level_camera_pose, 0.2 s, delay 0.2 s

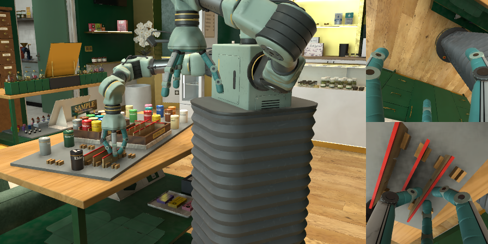R -257 419 1271, 0 100 0, 94 0 -35, 21, tips 0 -18 146, 16 9 147, -16 9 147. L 10 123 887, 0 100 0, -35 0 94, 142, tips 0 82 147, 71 -41 147, -71 -41 147. Base. Camera 470, 0 23 97, 100 0 0
R436605568500600500594500465021t500500500i500500500m500500500 L503531472500600500465500594142t500500500i500500500m500500500 B500500500

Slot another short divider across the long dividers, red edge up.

R436605568500600500594500465011t500504500i495497500m504497500
